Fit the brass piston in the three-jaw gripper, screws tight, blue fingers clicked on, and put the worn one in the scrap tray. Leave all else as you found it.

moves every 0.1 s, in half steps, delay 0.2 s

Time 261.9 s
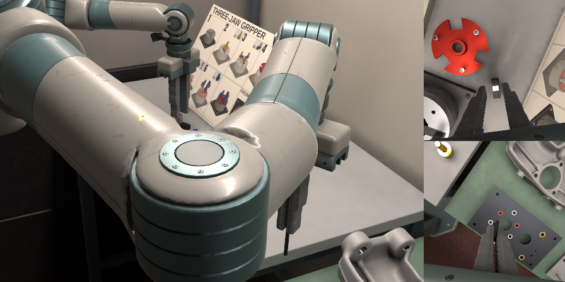C529 R527626418500600500580500440004e495563340 L479670605500600501551499586030e394603617

L487440401498404501500
L485448395498398501500e530518480
L487466401498406501500e531502488
L488486415498418501500e528482497
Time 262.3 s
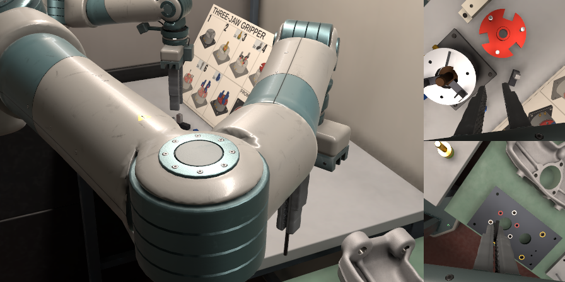C529 R527626418500600500580500440004e495563340 L477659589500600501500499600030e397605615

L489522441498442501500e518492497
L491550464498464501500
L494554485
L496540495
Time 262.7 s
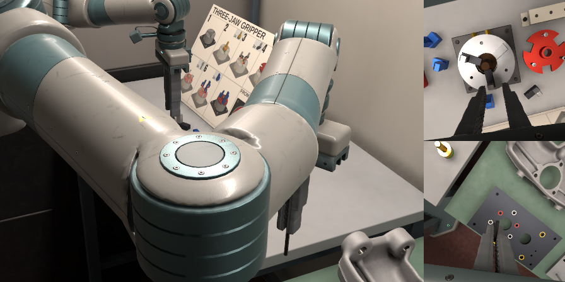C529 R527627418500600500580500440004e495563340 L476659578500600501463499593030e400603615

L497522500
L497510500499500498470
hold
hold
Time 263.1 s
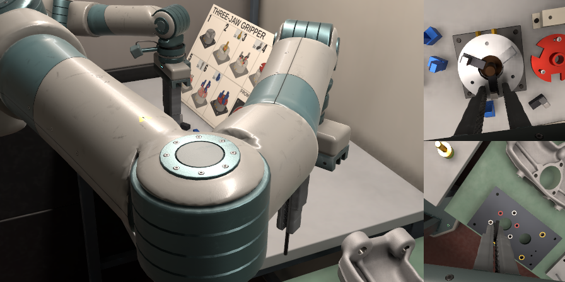C529 R527626418500600500580500440004e495563340 L476666576499600500459500591018e400607613

hold
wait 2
L497482500
L498462501
L500432503e515458514
